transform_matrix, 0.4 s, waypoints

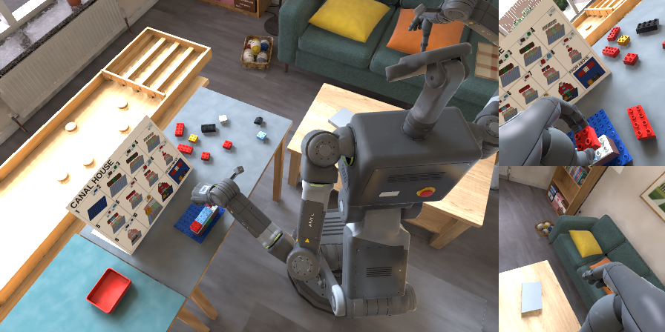R 451 -183 422, 0 0 -100, 100 0 0, 96, tips 15 -12 123, 21 106 124, 4 106 125, -13 107 122, -28 104 102. L 41 577 106, 0 0 -100, -59 -81 0, 26, tips 15 -27 124, 24 -68 125, 6 -68 125, -10 -42 56, -22 -42 51. Base. Camera -509 416 1207, 53 1 -85, -5 -100 -4
right matrix: 0.000 1.000 0.002 0.451 1.000 0.000 0.003 -0.183 0.003 0.002 -1.000 0.422; gripper: 0.096; thumb: 0.015 -0.012 0.123; index: 0.021 0.106 0.124; middle: 0.004 0.106 0.125; ring: -0.013 0.107 0.122; little: -0.028 0.104 0.102
left matrix: 0.811 -0.585 0.003 0.041 -0.585 -0.811 -0.002 0.577 0.003 0.000 -1.000 0.106; gripper: 0.026; thumb: 0.015 -0.027 0.124; index: 0.024 -0.068 0.125; middle: 0.006 -0.068 0.125; ring: -0.010 -0.042 0.056; little: -0.022 -0.042 0.051
base: 0.000 0.000 0.000

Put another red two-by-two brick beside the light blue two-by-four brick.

right matrix: 0.000 1.000 0.002 0.452 1.000 0.000 0.003 -0.183 0.003 0.002 -1.000 0.422
left matrix: 0.811 -0.585 0.002 0.042 -0.585 -0.811 -0.001 0.576 0.002 -0.001 -1.000 0.100; gripper: 0.011; thumb: 0.018 -0.056 0.113; index: 0.022 -0.052 0.120; middle: 0.005 -0.052 0.119; ring: -0.010 -0.042 0.057
